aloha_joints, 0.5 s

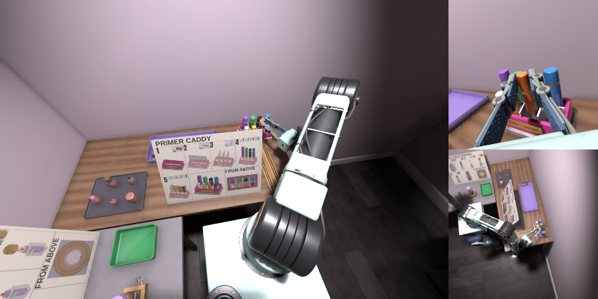R joints 38 71 -12 102 110 100 10, 555 -190 134, 87 49 1, 49 -87 1, 21. Torso joints 409. Base. Head -10 54. Camera -8 122 735, 58 -10 -81, -17 -98 0
[0.666, 1.247, -0.217, 1.785, 1.926, 1.740, 0.174, 0.15, 0.409, 0.000, 0.000, 0.000, -0.176, 0.942]

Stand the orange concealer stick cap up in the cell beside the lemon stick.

[0.685, 1.365, -0.194, 1.690, 1.932, 1.730, 0.146, 0.00, 0.409, 0.000, 0.000, 0.000, -0.175, 0.940]
